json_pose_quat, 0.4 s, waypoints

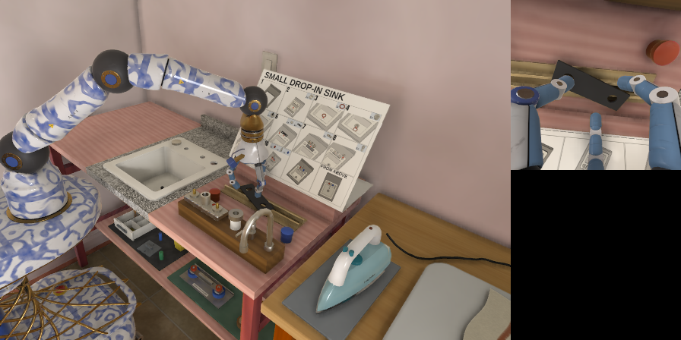R 476 -415 791, 3 -3 -100, 41 91 -1, 66, tips 0 -41 147, 35 21 147, -36 20 146. Base. Camera -181 -942 1340, 68 53 -51, 65 -76 6
{"arm": {"position": [0.476, -0.415, 0.791], "rotation": [0.018, 0.208, 0.978, -0.011], "gripper": 0.066, "thumb": [0.000, -0.041, 0.147], "index": [0.035, 0.021, 0.147], "middle": [-0.036, 0.020, 0.146]}, "base": [0.000, 0.000, 0.000]}

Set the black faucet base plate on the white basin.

{"arm": {"position": [0.479, -0.460, 0.783], "rotation": [-0.004, 0.188, 0.982, 0.002], "index": [0.035, 0.020, 0.147]}}
